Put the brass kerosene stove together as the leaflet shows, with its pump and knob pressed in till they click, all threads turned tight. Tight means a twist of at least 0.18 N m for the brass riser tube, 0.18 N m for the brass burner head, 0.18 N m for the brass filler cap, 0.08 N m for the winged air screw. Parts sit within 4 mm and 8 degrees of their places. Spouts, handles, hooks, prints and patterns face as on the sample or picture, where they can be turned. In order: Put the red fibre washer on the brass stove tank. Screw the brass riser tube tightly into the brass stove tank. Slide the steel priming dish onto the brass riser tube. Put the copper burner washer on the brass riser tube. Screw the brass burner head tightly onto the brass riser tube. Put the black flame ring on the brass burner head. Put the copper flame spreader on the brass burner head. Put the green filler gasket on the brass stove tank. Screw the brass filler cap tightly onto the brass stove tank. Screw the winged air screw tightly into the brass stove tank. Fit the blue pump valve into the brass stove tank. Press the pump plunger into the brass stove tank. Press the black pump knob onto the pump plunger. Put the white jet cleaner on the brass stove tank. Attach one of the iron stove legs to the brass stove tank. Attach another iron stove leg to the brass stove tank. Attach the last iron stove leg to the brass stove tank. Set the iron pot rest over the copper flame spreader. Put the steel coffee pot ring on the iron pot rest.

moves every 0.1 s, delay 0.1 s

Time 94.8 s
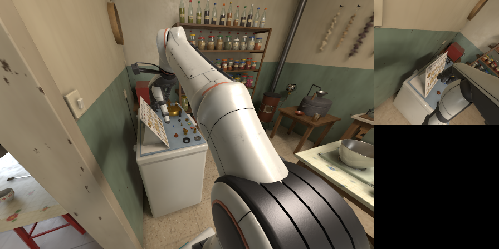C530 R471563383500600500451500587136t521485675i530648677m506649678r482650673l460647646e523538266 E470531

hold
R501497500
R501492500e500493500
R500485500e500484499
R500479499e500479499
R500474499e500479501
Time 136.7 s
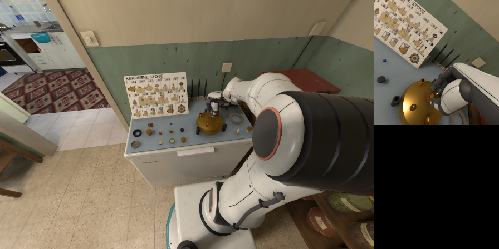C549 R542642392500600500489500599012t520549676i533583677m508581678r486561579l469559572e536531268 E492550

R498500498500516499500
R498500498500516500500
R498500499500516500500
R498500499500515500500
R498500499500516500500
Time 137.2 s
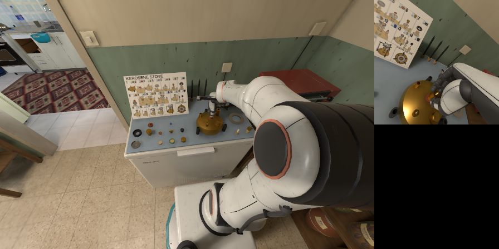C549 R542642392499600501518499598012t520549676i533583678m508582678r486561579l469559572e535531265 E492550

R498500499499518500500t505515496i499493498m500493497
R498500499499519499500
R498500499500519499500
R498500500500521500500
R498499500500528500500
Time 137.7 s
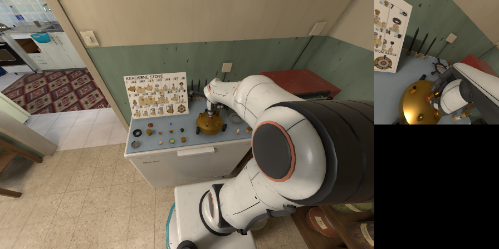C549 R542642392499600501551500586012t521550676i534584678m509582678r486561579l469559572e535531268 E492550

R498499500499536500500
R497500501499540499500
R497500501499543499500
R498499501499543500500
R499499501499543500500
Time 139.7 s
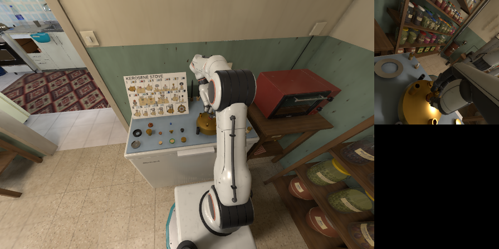C550 R542642392501600500553500415012t523550676i534584678m509581678r486561579l469559572e530549318 E492550

R501499500501496500500t500499500i500501500m500501500
R501499499501491500500i500501500
R501500499500474500500t500498500i500501500m500502500
R501500499500457500500t500498500i500502500m500503500
R500498499501450499500t500496500i500504500m500505500r500500501l500500501
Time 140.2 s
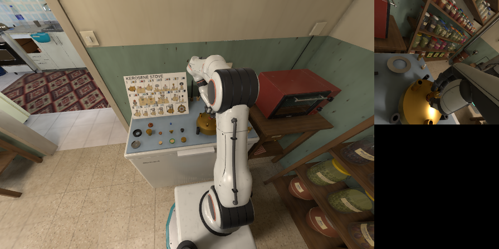C550 R542642392500600500581500441017t523547677i534587678m509584678r486561579l469559572e529544311 E492550

R500498499501449499500t499490500i500510500m500513500r500499502l500500504
R500498499501448500500i500507500m500514500r500497508l501497507
R501499498501448500500t499494500m500508500r500498505l501498505
R501498497501449500500m500501500r500498509l502496505
R500498497502451500500r500499507l501499505
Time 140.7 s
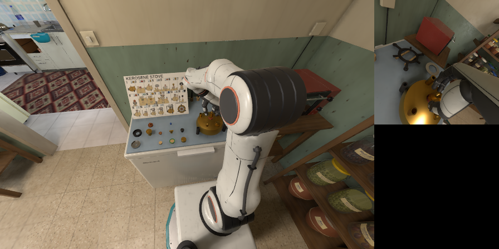C549 R541642393499600499594501534037t522538677i534595678m509597678r486558587l469557579e532533285 E492550

R500498498502455500500r500499507l501498504
R501499498502459500500
R501499499501464500500l500500502
R501499499501473501500
R502499499501480501500
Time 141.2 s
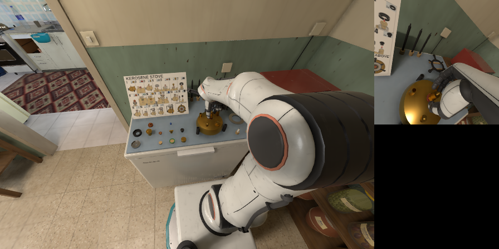C549 R541642392500600499548501588037t522538677i534595678m509596678r486557594l470555584e535531269 E492550

R502499499501483501500
R501499499501484501500
R501499499501484501500
R501499499501484500500
R501499500500485500500
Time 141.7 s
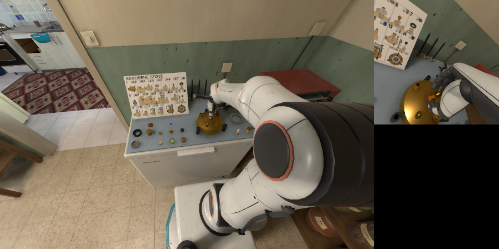C549 R541642392500600501518499598037t522538677i534595678m509596678r486557594l470555585e536531266 E492550

R500500500500485501500
R500500500500485501500
R501499500500485501500
R500499500500485501500
R500499500500485501500
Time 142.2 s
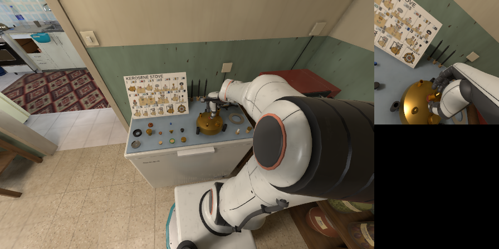C549 R542642392500600500490500600037t522538677i534595678m509596678r486557594l470555585e536531268 E492550

R500500499500483500500
R500500499500479500500
R501499500501477501500
R501499500500476501500
R501499500500475501500
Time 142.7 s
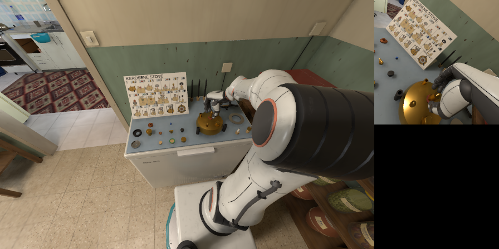C549 R542642392501600500453500588037t522538677i534595678m509596678r486557594l470555585e538531275 E492550

R501500499500469500500
R502500499499462500500
R502501499499456500500
R502501500499451500500
R501501500498449500500
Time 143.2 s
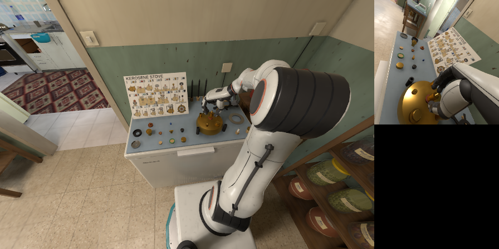C549 R542642392501600502406500533037t522538677i534595678m509596678r486557594l470555585e545536294 E492550

R501501499498449500500
R501501499498459500500
R501501499497474500500
R501500499497487499500
R501500499498495499500
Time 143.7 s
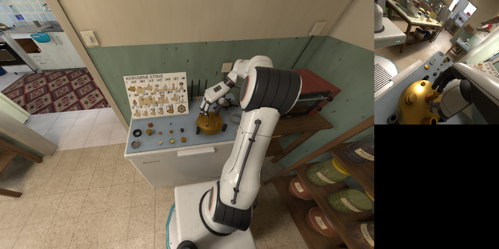C550 R542642392500600501404500471037t522538677i534595678m509596678r486557594l470555585e548545311 E492550

hold
hold
Rt500501500i500499500
R500500498499501500500t500505500i500495500m500495500
R501500498499502499500
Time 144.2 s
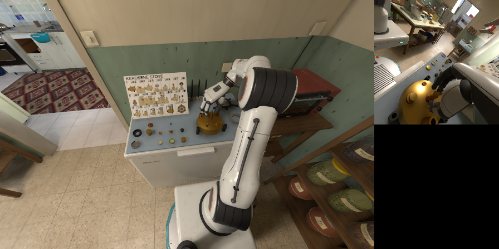C550 R542642392500600499405500470034t522539677i534594678m509595678r486557594l470555585e548545312 E492550

R501500498500502499500t500505500i500494500m500495500
R500499498500502500500t500504500i500494500m500495500
Rt500504500i500494500m500495500
R501499499500501500500t500504500i500494500m500495500
R501499499501503500500t499504500i500494500m500495500
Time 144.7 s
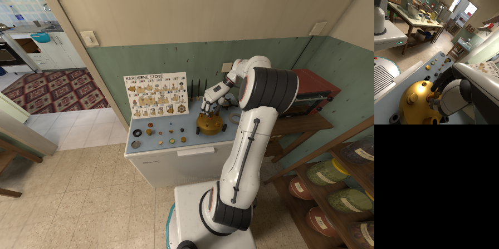C550 R543643392501600499404501473018t522546677i534584678m509586678r486557594l470555585e548545311 E492550

R500499499501508500500t499505500i500494500m500495500
R500499498500523500500t499500500i499499500m500495500
R500499498500536500500i499500499m500498499
R501499498501543500500t502508497i499495498m500498498r500500499l500500499
R501499499501544500500t502515496i499492498m500495497r500500496l501500496
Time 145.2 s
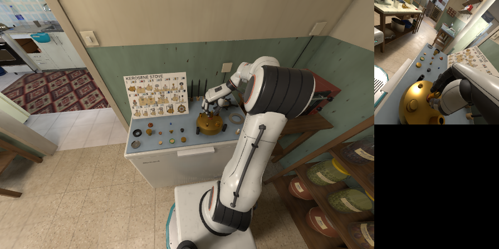C550 R543643392501600498402501521015t520547677i534582678m509583678r486557594l470555585e547539300 E492550

R500499498502545500500t503519494i498490497m500492496l501501496
R500499498502544499500t503517495m500492497r500500496l501501496
R500499498502540499500r500500496l501501496
R500499498502537499500r499500496
R500499498501532499500t504517495r499501496l501501497
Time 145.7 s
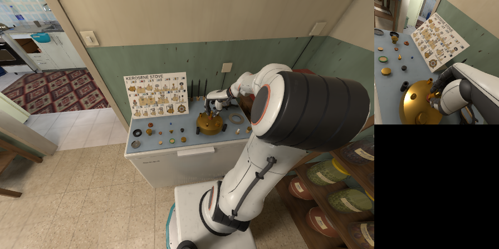C549 R543643392500600498445501584012t520549676i534581678m509583678r486557587l470557578e540532279 E492550

R500499498501526499500r500501496l500501497
R500499498501522499500
R500499498501521498500i498490497r500501496l500501497
R500499498500520498500
R500499499500518499500
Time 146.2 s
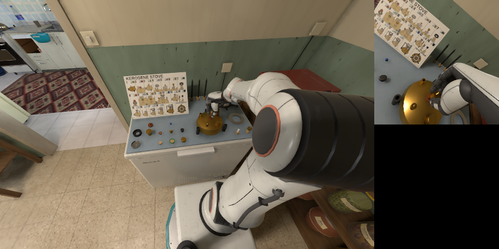C549 R542642392500600499486501599012t521549676i534581679m509583678r486559582l470558574e536531269 E492550

R500500499500516499500r499502498l500501498
R501500498500515499500
R501500498500515499500
R501500498500515499500
R501500498500516499500
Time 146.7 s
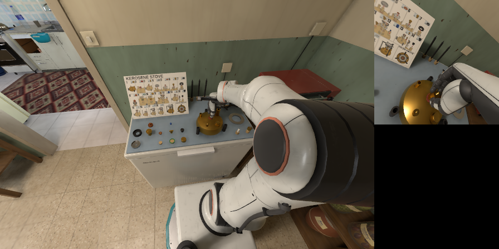C550 R542642392499600500515500599012t521549676i534581679m509583678r486560580l469559572e536531266 E492550

R501500499499517499500
R501499499499517499500
R501499499499517499500
R501499499500518499500
R501499499499524499500
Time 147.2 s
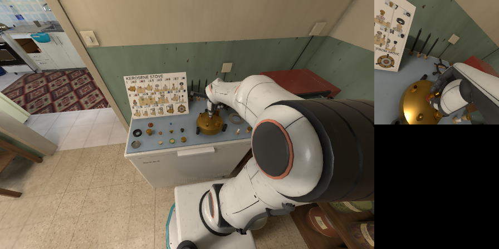C550 R542642392499600500546500589012t521549676i534581679m509582678r486560580l469559572e536531267 E492550

R500499499499532499500
R500499499500538499500
R500499500500541499500
R500499500499543500500
R500499500499543500500
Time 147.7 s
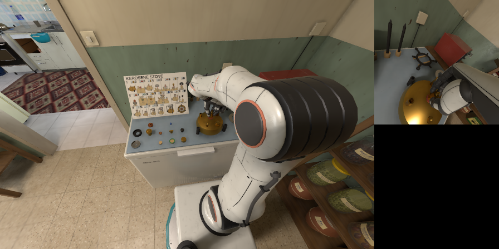C550 R542642392500600501593500538012t521549676i534581679m509582678r486560580l469559572e532533283 E492550

R500499500498544500500
R500499500498543500500
R501499500499543500500
R501499499499544501500
R501499499499544501500
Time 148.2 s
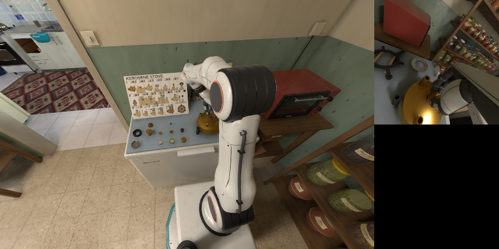C550 R542642392501600501591499457012t521549676i534581679m509582678r486560580l469559572e528541306 E492550

R501499500499544501500
R501499499499537501500t504517495r500501499
R501499499500524502500
R501499499500513502500
R501498499500505501500
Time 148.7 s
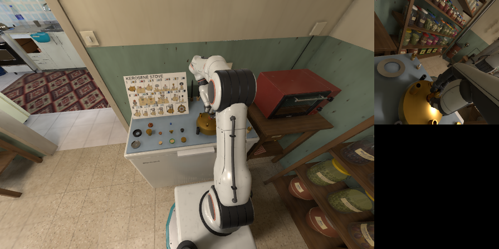C550 R542643392501600500553499415012t521549677i534581679m509582678r486561579l469559572e530549319 E492550

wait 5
R501498499
hold
hold
R501497499500499500500t502509497i499494498m500496498
R501497500500498501500t500501500i500499500m500499500
R501497500500496501500t500499500i500501500m500501500
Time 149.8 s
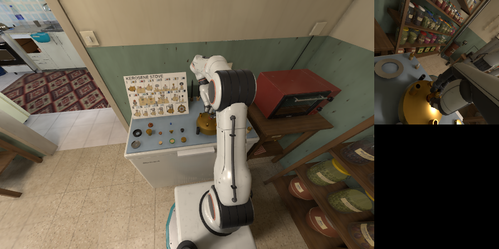C550 R543642392501600500553499415012t521548677i535581679m509582678r486561579l469559572e531549319 E492550

R501497499500491500500t500499500i499502500m500502500
R501498499501474500500t500498499i499502499m500502499
R501499499501457500500t500498500i500503500m500502500
R500498498500449500500t500492500i500510500m500508500r500499502l500499502
R499499498500448499500t500490500i500512500m500511500r500497509l501497508
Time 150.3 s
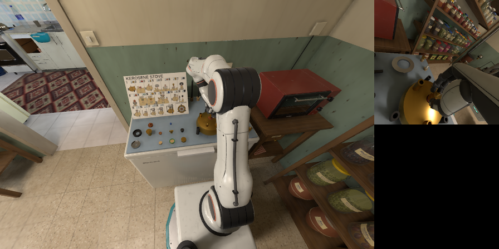C550 R543642393500600500586500449019t521545677i534585679m509585678r486561579l469559572e528541306 E492550

R500499498501448499500t500493500m500509500r500499507l500498506
R500499498501448500500t500498500m500504500r500499504
R500499498501450500500i500501500r500500503l501498504
R500499497501451500500l502498504
R500499497501454501500l502498504
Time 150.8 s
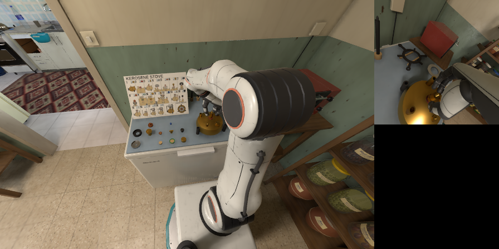C549 R542642393500600499591500542037t521538677i534596678m509595678r486558588l469556580e533532280 E492550

R500499498501458501500r500500503l501500503
R500499498501464501500r500500503
R501499498502473500500r500500503l500501502
R501499499502480500500r500499502
R501500499501483501500
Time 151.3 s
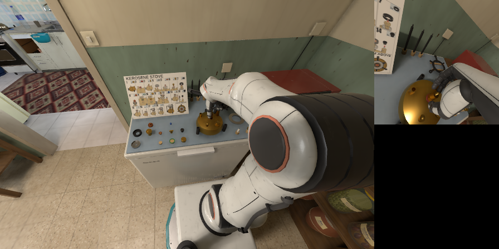C549 R542642392500600500545500589037t521538677i534596678m509595678r486558592l470555584e536531267 E492550

R501500499500483501500r500499501
R501499499500483501500
R500499500500483501500
R500500500501484501500
R500500499501485501500
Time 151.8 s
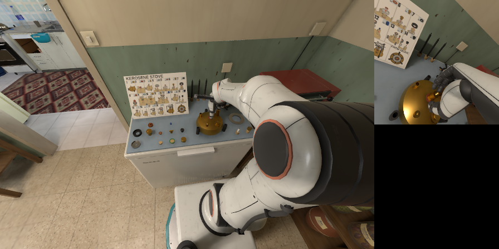C549 R542642392500600500515500599037t521538677i534596678m509595678r486557594l470555585e536531266 E492550

R501500499500485501500
R500499500500485501500
R500499500500485501500
R500499500500484501500
R500500499500482501500
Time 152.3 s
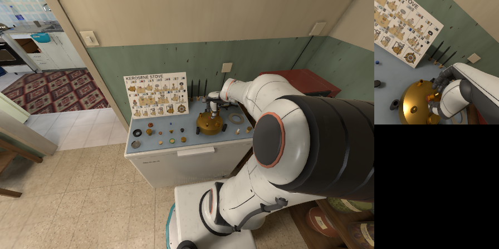C549 R542641392501600500486500599037t521538677i534596678m509595678r486557594l470555585e536531269 E492550

R500500499500479500500
R501499500500477500500
R501500500500476501500
R501500500500474501500
R501500499499467501500
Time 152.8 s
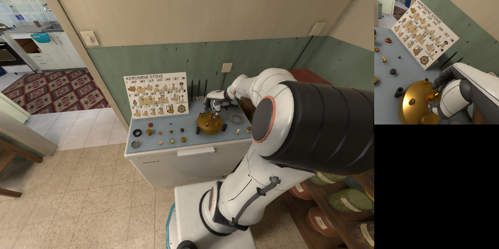C549 R542642392501600500447500585037t521538677i534596678m509595678r486557594l470555585e539532278 E492550

R501500499499461501500
R502501500499456501500
R502501499499451500500
R502501499498448500500
R501501499498449500500
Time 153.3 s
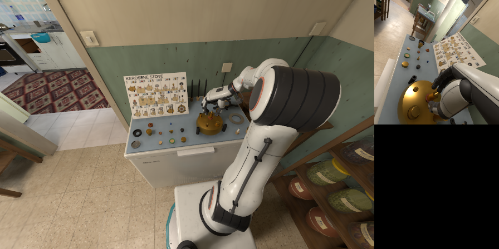C550 R543642392501600502402501521037t521538677i534596678m509595678r486557594l470555585e547539301 E492550

R500501500497461500500
R500501500497477500500
R501500499498490499500
R501500498
hold
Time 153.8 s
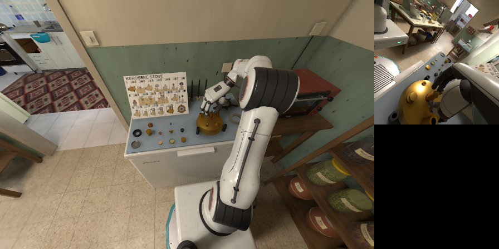C550 R543642392501600501405501470037t521538677i534596678m509595678r486557594l470555585e548545311 E492550

R500500499499500500500
hold
hold
R500499498
hold
hold
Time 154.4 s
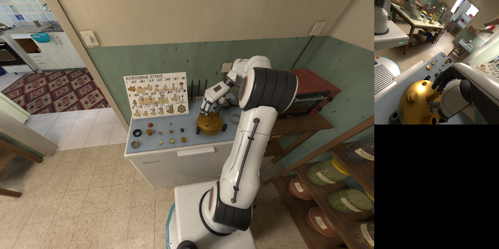C550 R543642392501600499405501470037t521538677i534596678m509595678r486557594l470555585e548545312 E492550

R499500498
hold
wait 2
R500499499500501500500t500505500i500494500m500495500
R499500499501502500500
Rt500505500i500493500m500495500
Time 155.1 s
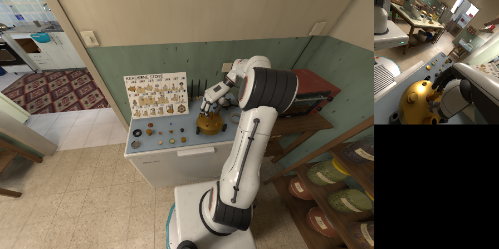C550 R543643392501600499404501471032t521540677i534593679m509593678r486557594l470555585e548545311 E492550

R500499499500501500500t500504500i499493500m500495500
R500499499500501500500t500504500i500493500m500495500
R500499499500502500500t500504500i500493500m500495500
R500499498500504500500t500504500i500493499m500495500
R500499498500508500500t500499500i500493499m500495500
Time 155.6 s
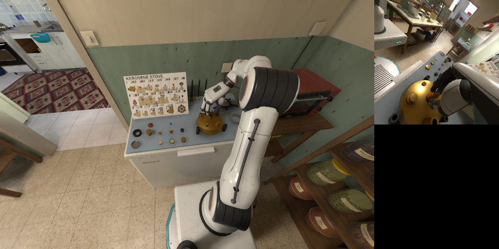C550 R542643392501600500403501474017t521546677i534583679m509585678r486557594l470555585e548544311 E492550

R500499498501522500500i499499499m500495500
R501499498501536500500m500494500
R501499498501542500500t501503499i499498499m500499499
R501499499501544500500t501509498i499494499m500496498r500500499l500500499
R501499499502544500500t501515496i499492498m499493496r500500496l501500496
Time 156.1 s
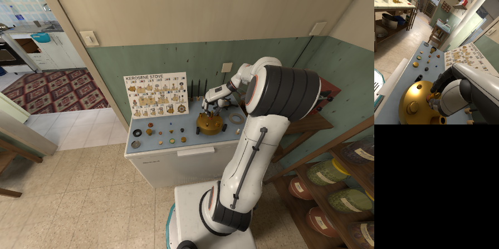C550 R542643392501600498404501529015t521545677i534580678m509582679r486557594l470555585e545536295 E492550

R501499498502543500500t502518495i498491497m499491496
R501499498502541499500r500500496l501501496
R500499498502538499500r500500496l501501496
R500498498501533499500r500500496
R500499498501526499500r500501496l500501497
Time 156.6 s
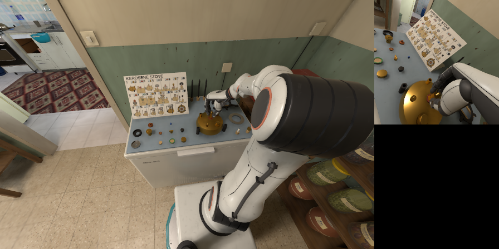C549 R542643392500600499451501587012t520548676i534579678m509583679r486557588l470556579e538531275 E492550

R501499498501522499500t503515496i498491497m500490495r500501496l500501497
R501499498501521499500
R501499498500519499500t503515496r499501496l500501497
R501499498500517499500
R500499498500516499500
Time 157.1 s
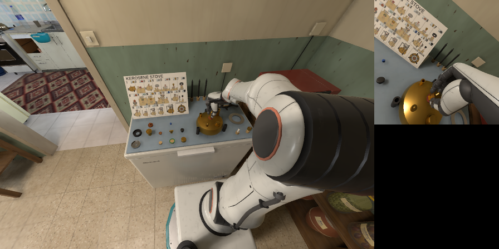C550 R542642392499600500489500599012t520548676i534580678m509583679r486558582l470558574e536531268 E492550

R500499497500515499500r500502498l500501498
R501499498500515499500
R501499498500515499500
R501499498499516499500t503514496i498489496r499502499
R501499498499517500500
